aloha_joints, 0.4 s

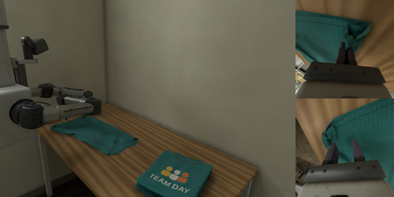R joints 82 2 -93 98 77 -70 17, 409 165 79, 3 31 -95, 99 -17 -2, 39. L joints 82 22 -95 56 101 -91 -66, 626 180 40, -28 -6 -96, 95 -18 -27, 3. Torso joints 209. Base. Camera -346 -1194 690, 77 57 -29, 60 -80 3
[1.438, 0.385, -1.660, 0.985, 1.755, -1.592, -1.152, 0.04, 1.428, 0.030, -1.630, 1.711, 1.350, -1.223, 0.302, 0.42, 0.209, 0.000, 0.000, 0.000]

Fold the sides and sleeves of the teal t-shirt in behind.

[1.429, 0.382, -1.669, 0.987, 1.751, -1.607, -1.133, 0.04, 1.428, 0.026, -1.637, 1.715, 1.346, -1.214, 0.225, 0.42, 0.209, 0.000, 0.000, 0.000]
